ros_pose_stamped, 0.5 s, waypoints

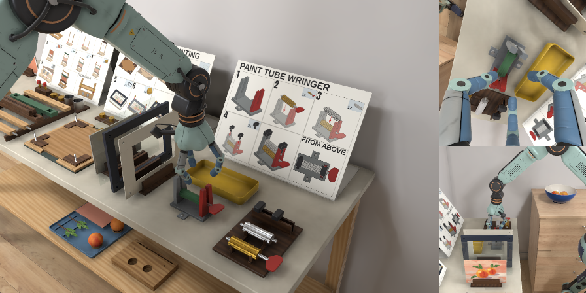R 557 39 115, 10 2 -99, 97 24 10, 59, tips 0 -37 146, 33 19 147, -32 18 147. Base. Camera 63 -639 697, 55 66 -52, 77 -64 0
pose: {position: {x: 0.5570, y: 0.0393, z: 0.1145}, orientation: {x: 0.616, y: 0.786, z: 0.041, w: 0.033}}
gripper: {position: 0.0585}
thumb: {thumb_x: 0.0000, thumb_y: -0.0372, thumb_z: 0.1464}
index: {index_x: 0.0325, index_y: 0.0186, index_z: 0.1467}
middle: {middle_x: -0.0322, middle_y: 0.0185, middle_z: 0.1465}
base: {forward: 0.0000, left: 0.0000, turn_left: 0.000}

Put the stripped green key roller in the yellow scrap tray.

pose: {position: {x: 0.5567, y: 0.0417, z: 0.0490}, orientation: {x: 0.616, y: 0.786, z: 0.037, w: 0.031}}
thumb: {thumb_x: 0.0000, thumb_y: -0.0371, thumb_z: 0.1464}
index: {index_x: 0.0324, index_y: 0.0187, index_z: 0.1468}
middle: {middle_x: -0.0320, middle_y: 0.0185, middle_z: 0.1466}
